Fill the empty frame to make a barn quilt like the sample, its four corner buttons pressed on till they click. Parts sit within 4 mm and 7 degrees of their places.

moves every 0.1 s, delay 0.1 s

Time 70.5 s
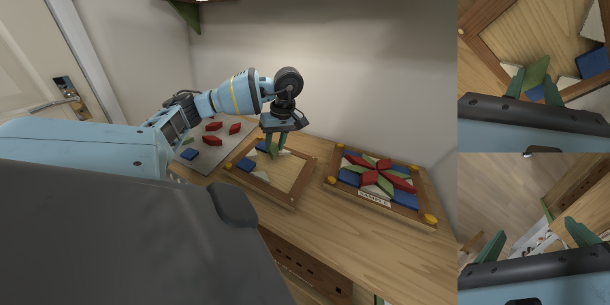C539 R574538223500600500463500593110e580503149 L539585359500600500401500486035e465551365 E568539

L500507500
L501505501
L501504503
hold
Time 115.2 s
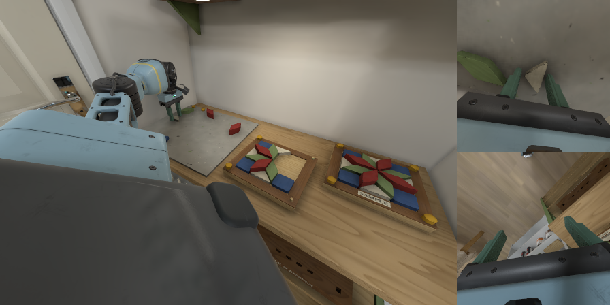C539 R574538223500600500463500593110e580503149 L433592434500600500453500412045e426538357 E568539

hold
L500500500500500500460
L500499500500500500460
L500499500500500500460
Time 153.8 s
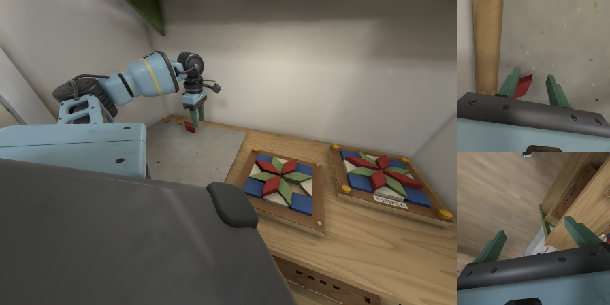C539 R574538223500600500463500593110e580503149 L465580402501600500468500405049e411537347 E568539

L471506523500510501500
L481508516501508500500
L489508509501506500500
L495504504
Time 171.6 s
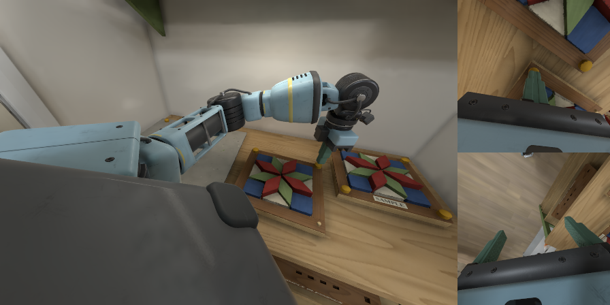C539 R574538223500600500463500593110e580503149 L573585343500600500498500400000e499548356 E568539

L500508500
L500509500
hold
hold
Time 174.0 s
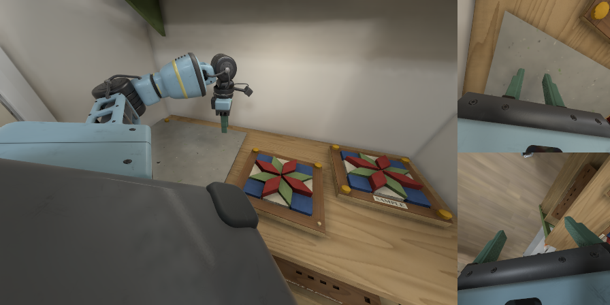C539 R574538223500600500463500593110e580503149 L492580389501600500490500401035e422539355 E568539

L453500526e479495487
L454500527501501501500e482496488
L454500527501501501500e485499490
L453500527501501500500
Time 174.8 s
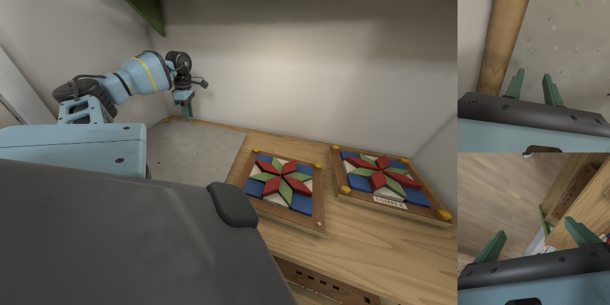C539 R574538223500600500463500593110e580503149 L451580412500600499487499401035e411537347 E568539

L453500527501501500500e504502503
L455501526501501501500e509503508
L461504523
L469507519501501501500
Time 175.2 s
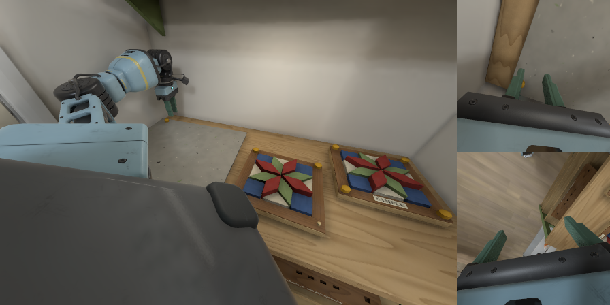C539 R574538223500600500463500593110e580503149 L431580423501600499485499401035e414537350 E568539

L479508513
L488508508500501500500
L495505504500501500500
hold
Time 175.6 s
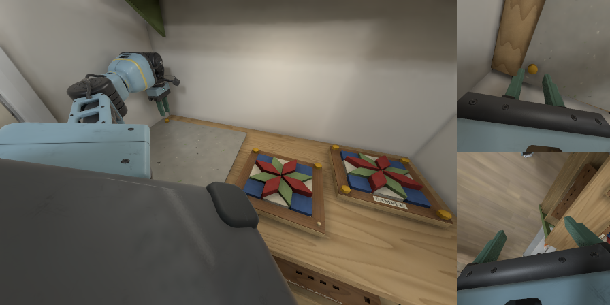C539 R574538223500600500463500593110e580503149 L423584428500600499484499401035e417538352 E568539

hold
hold
L500511500
L500521499
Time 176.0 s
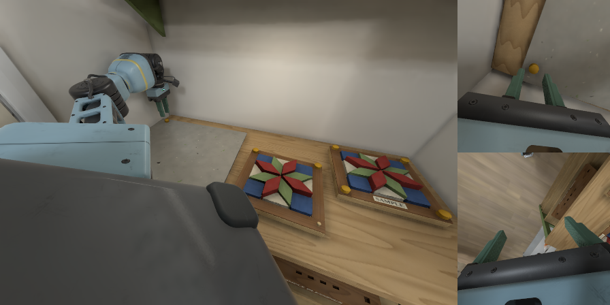C539 R574538223500600500463500593110e580503149 L423584428500600500483500401035e417538352 E568539

L500521499
L500515500
L500509500
L501504500
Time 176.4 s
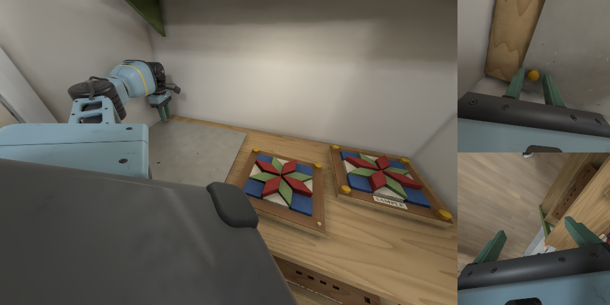C539 R574538223500600500463500593110e580503149 L423592428500600500483500401035e416539351 E568539

hold
L500500500
L500500500500500500465
hold
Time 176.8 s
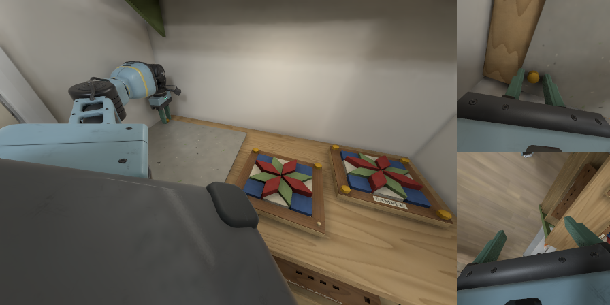C539 R574538223500600500463500593110e580503149 L423593428500600500483500401035e416539351 E568539

hold
hold
hold
hold
L500488500
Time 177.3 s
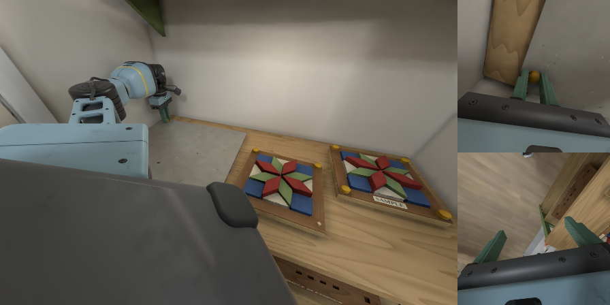C539 R574538223500600500463500593110e580503149 L423593428500600500483500401021e416539351 E568539

L501475498e499498498
L510470488500501500500
L522472477
L531482468500502500500
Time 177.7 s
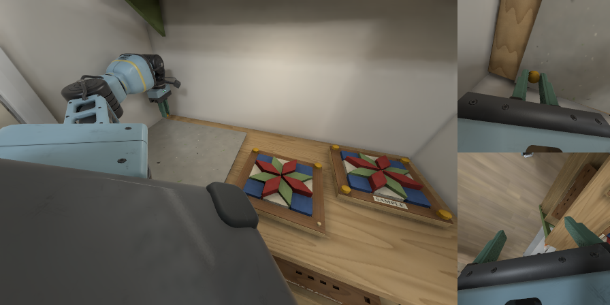C539 R574538223500600500463500593110e580503149 L426583425500600500483500402021e414538350 E568539

L537493462499502500500e479498482
L540500459499502500500e482502484
L540501458499502499500e485503486
L539501459499502499500e491501492
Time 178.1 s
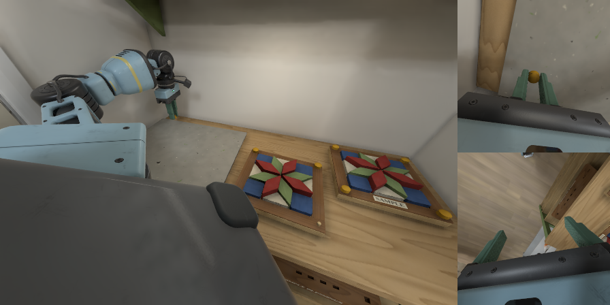C539 R574538223500600500463500593110e580503149 L444579407500600501479501402021e403537341 E568539

L540501459499502500500e495501495
L540501459499502500500e498501498
L540501459499502499500e500501500
L540501459499502499500e504501504
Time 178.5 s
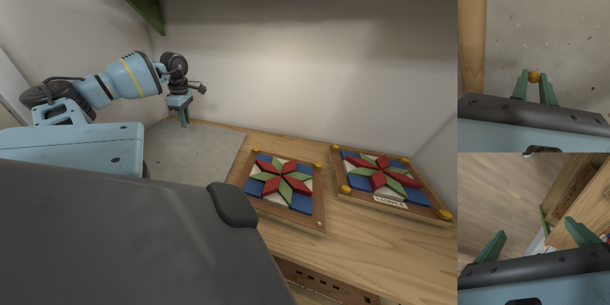C539 R574538223500600500463500593110e580503149 L460579390500600501477501403021e402537339 E568539

L540501459499502500500e508501508
L540501460499502500500e511502511
L539501460499502499500e514503513
L539500460499502499500
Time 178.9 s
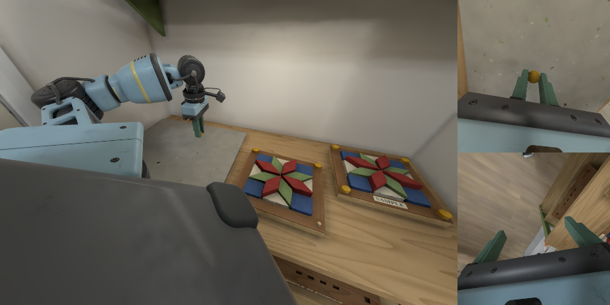C539 R574538223500600500463500593110e580503149 L477580372500600500474500404021e406538344 E568539

L539500460499502500500
L539501460499502500500
L539500460500502500500
L539500460500502500500
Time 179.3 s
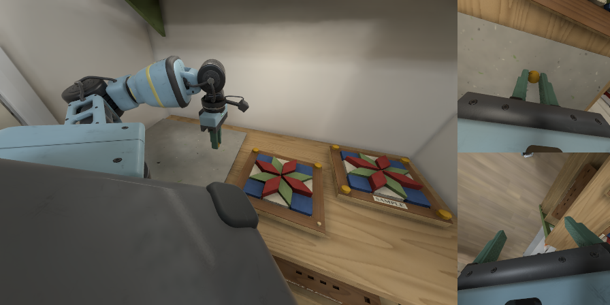C539 R574538223500600500463500593110e580503149 L494580355500600501471500404021e418538352 E568539

L539500460499502500500
L539501461499502499500
L538501461500502499500
L538500460500502500500
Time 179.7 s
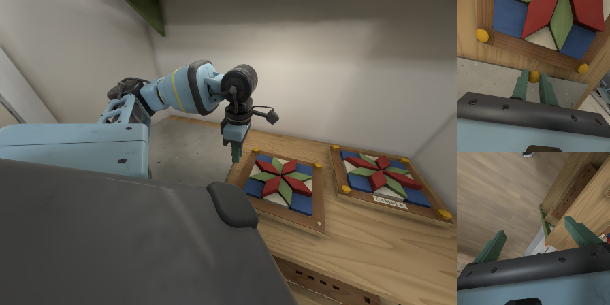C539 R574538223500600500463500593110e580503149 L511580338500600500468500405021e439542362 E568539

L539499460499502500500e565508511
L539500461499502500500e563505506
L539500461500502500500e565502500
L539500460500502500500e565504495
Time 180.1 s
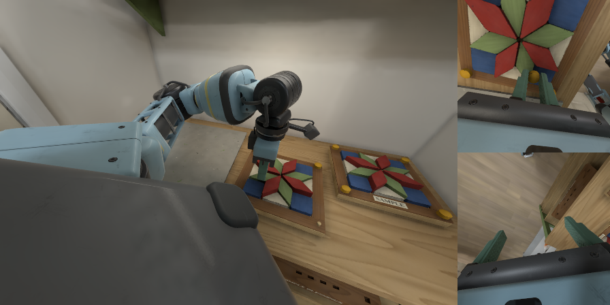C539 R574538223500600500463500593110e580503149 L528580321499600500465500406021e468545365 E568539

L539500460500502499500e563502489
L539501460499502499500e556494486
L538502461499502500500e553491482
L533505467500502500500
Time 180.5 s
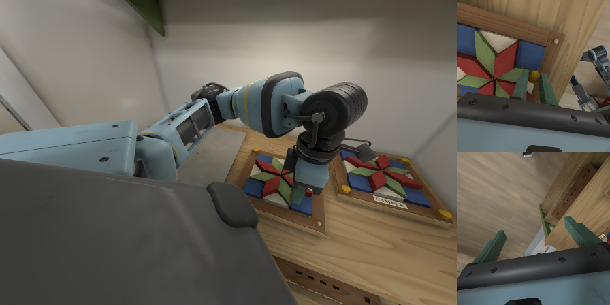C539 R574538223500600500463500593110e580503149 L545580303499600500462500407021e494543359 E568539

L526510474500502499500
L516512484
L509511492500501499500
L503506497
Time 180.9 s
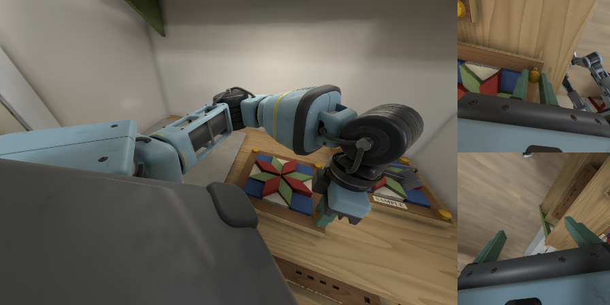C539 R574538223500600500463500593110e580503149 L553585295500600500460500408021e504545354 E568539

L501502499499501500500
hold
hold
L500502500
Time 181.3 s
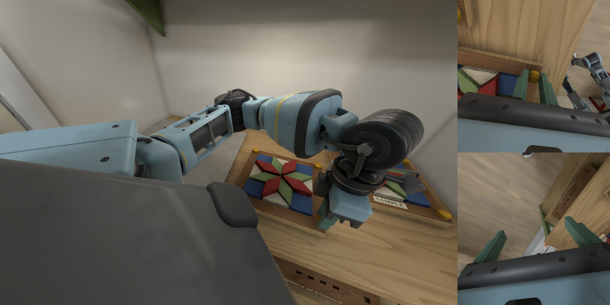C539 R574538223500600500463500593110e580503149 L553585295500600500460500409021e504546354 E568539

L500504499
L500506499
L500506500
L500505501
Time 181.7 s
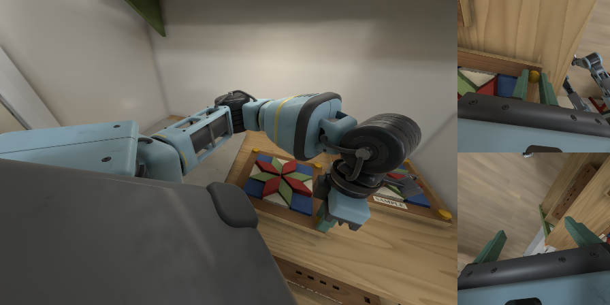C539 R574538223500600500463500593110e580503149 L553587295500600500460500409021e504547353 E568539

L500504500
L500503500
hold
hold
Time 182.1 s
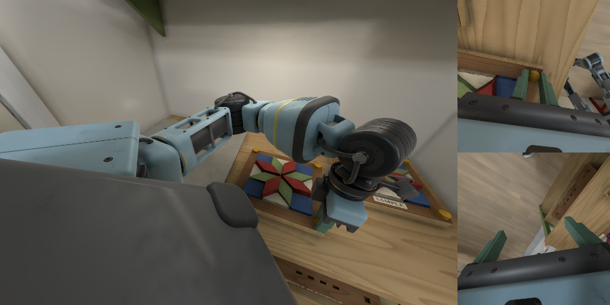C539 R574538223500600500463500593110e580503149 L553589295500600500460500409021e504548354 E568539

hold
L500500500501500500510
L500500500501500500509
L500500500500500500500
hold
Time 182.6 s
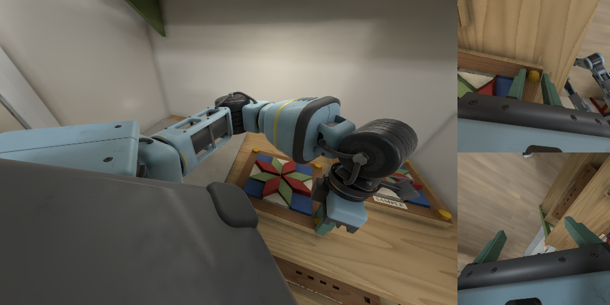C539 R574538223500600500463500593110e580503149 L553589295500600500460500409030e504547354 E568539

L500496500
L500489500
L500487500500500500470
L500493500
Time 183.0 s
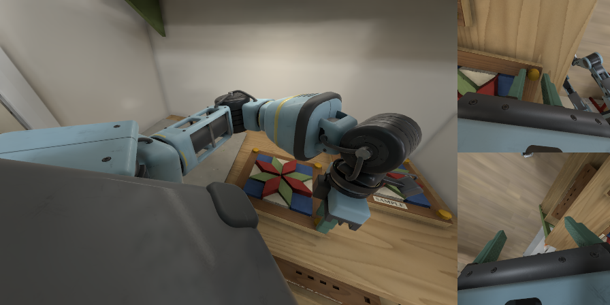C539 R574538223500600500463500593110e580503149 L553585295500600500460500408016e504546353 E568539

hold
hold
L500502500
L500505500
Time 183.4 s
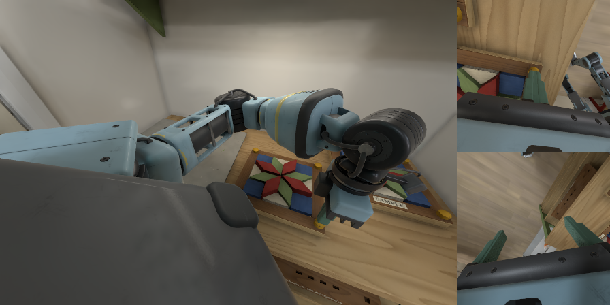C539 R574538223500600500463500593110e580503149 L553585295500600500460500408000e504546353 E568539

L500508500
L500509500
L500510500
L500511500
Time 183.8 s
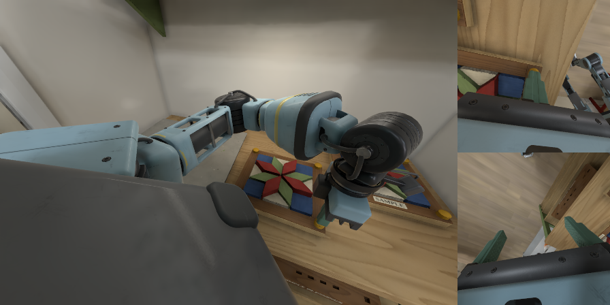C539 R574538223500600500463500593110e580503149 L553586295501600500460500408000e504547354 E568539

hold
hold
L500499500500500501540
L499485501500500501540e501489500
L498466502500500500540e498471501
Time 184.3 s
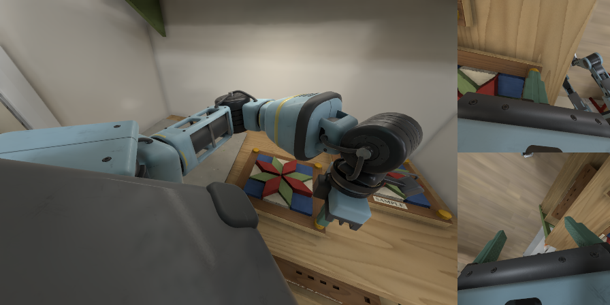C539 R574538223500600500463500593110e580503149 L553585295500600500460500409009e504545353 E568539

L494453503500500500540e493458502
Re500499501 L485453509500500500540e483461505
L476461516e475475509
L467477523e465492515
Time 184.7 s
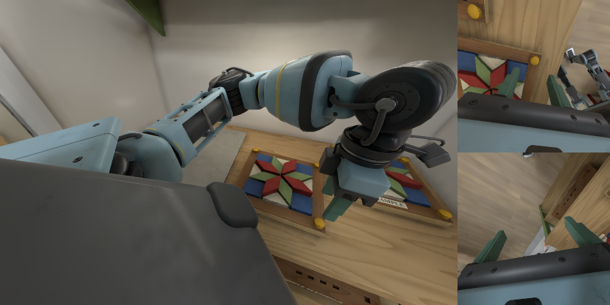C539 R574538223500600500463500593110e580503149 L548567298500600500460500408067e498530356 E568539

L460491527e456502518
L457498530e448505518
L457500530
L457500529
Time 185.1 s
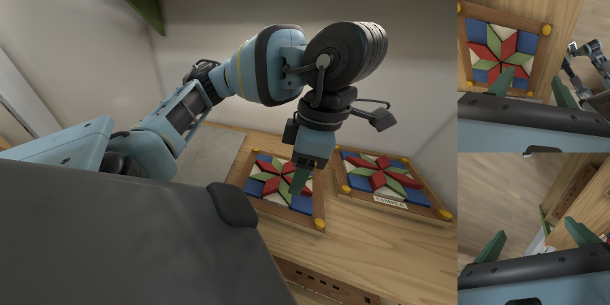C539 R574538223500600500463500593110e580503149 L531563310500600500460500408071e476532363 E568539

L457501529
L458500530
L458500530
L457500529
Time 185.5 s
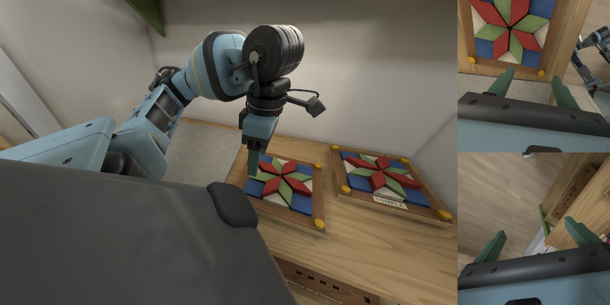C539 R574538223500600500463500593110e580503149 L513563323500600500460500408071e451537364 E568539

L458500528
L461500527501500500500
L465501524
L473501519
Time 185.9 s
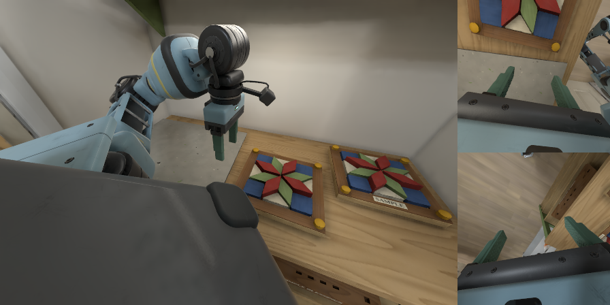C539 R574538223500600500463500593110e580503149 L495563334501600500460500409071e427542357 E568539

L481500514
L490499507
hold
hold
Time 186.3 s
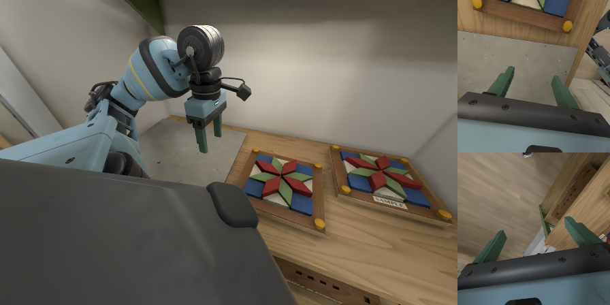C539 R574538223500600500463500593110e580503149 L488563339500600500460500409071e421543354 E568539

hold
hold
hold
hold
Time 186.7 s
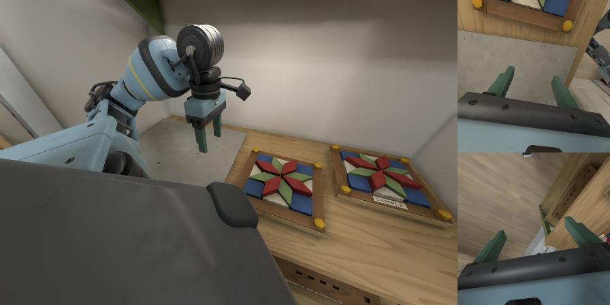C539 R574538223500600500463500593110e580503149 L488563339500600500460500409071e421543354 E568539

hold
hold
hold
hold
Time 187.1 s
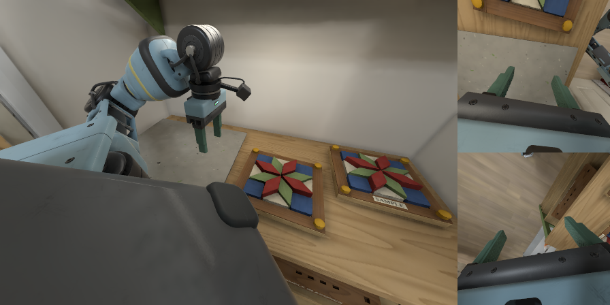C539 R574538223500600500463500593110e580503149 L488563339500600500460500409071e421543354 E568539

hold
hold
hold
hold
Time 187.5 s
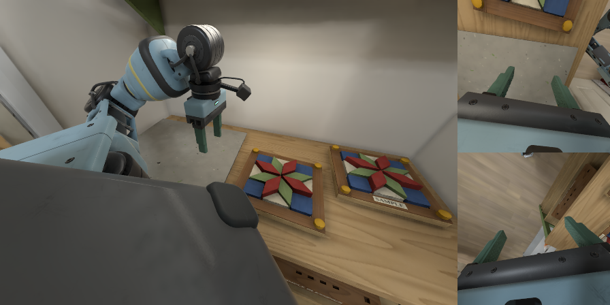C539 R574538223500600500463500593110e580503149 L488563339500600500460500409071e421543354 E568539

done
